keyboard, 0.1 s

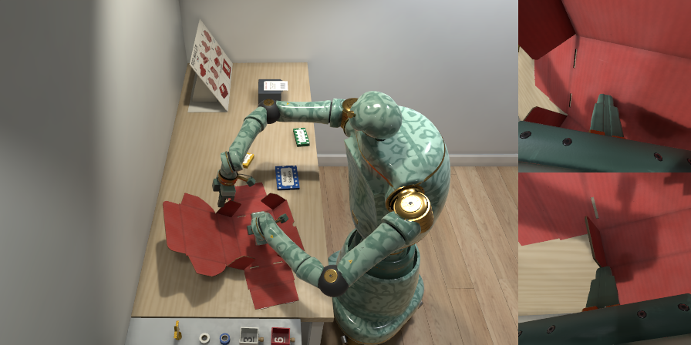R -159 1299 1138, -24 97 -5, 22 0 -98, 0. L -28 1374 1075, -13 81 58, 16 59 -79, 0. Base. Camera 1389, -1 71 71, 100 2 0

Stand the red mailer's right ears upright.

R> d13 w3 j1
